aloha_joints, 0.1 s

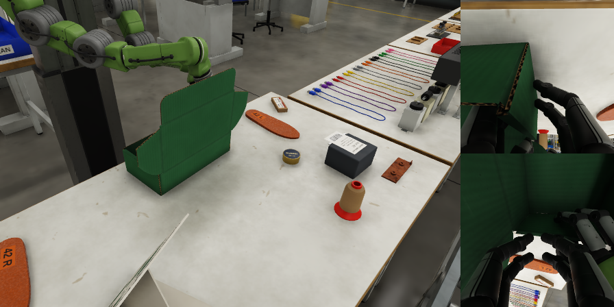R joints -34 30 29 42 160 97 -1, 586 193 111, 18 32 -93, -98 -7 -21, 10, tips 18 -13 147, 18 14 147, -18 16 146, -18 -14 147. L joints 1 -25 50 76 28 -86 -67, 541 189 38, 47 -5 -88, 3 100 -4, 8, tips 19 0 145, 18 -24 145, -18 -20 145, -18 2 146. Torso joints 792. Base. Camera 1258 -470 663, -55 58 -60, 71 70 3
[0.010, -0.437, 0.877, 1.318, 0.494, -1.502, -1.167, 0.06, 0.019, 0.000, 0.145, 0.018, -0.024, 0.145, -0.018, -0.020, 0.145, -0.018, 0.002, 0.146, -0.592, 0.526, 0.503, 0.725, 2.793, 1.700, -0.024, 0.08, 0.018, -0.013, 0.147, 0.018, 0.014, 0.147, -0.018, 0.016, 0.146, -0.018, -0.014, 0.147, 0.792, 0.000, 0.000, 0.000]

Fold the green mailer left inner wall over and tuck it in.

[0.011, -0.435, 0.877, 1.316, 0.496, -1.503, -1.167, 0.04, 0.019, -0.003, 0.144, 0.018, -0.023, 0.145, -0.019, -0.010, 0.142, -0.019, -0.002, 0.144, -0.593, 0.530, 0.479, 0.718, 2.809, 1.665, -0.012, 0.02, 0.018, -0.008, 0.147, 0.018, 0.009, 0.146, -0.018, 0.012, 0.146, -0.018, -0.009, 0.147, 0.792, 0.000, 0.000, 0.000]
